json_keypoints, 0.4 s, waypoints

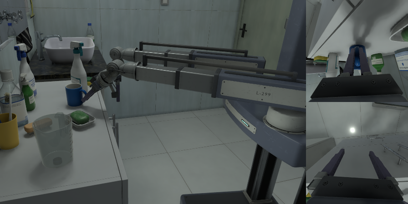R 636 -414 823, 0 0 -100, 0 100 0, 80. L 783 -224 892, 61 -35 -71, 49 87 -1, 13. Camera 612 869 1350, -12 -91 -40, -99 12 3
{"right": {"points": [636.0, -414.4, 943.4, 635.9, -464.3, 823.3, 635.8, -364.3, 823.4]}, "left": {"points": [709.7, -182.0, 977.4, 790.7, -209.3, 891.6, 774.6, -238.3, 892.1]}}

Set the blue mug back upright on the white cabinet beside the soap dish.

{"right": {"points": [635.8, -414.1, 943.4, 635.7, -464.1, 823.4, 635.7, -364.1, 823.4]}, "left": {"points": [709.3, -182.6, 977.0, 787.6, -214.7, 891.2, 777.7, -232.4, 891.2]}}
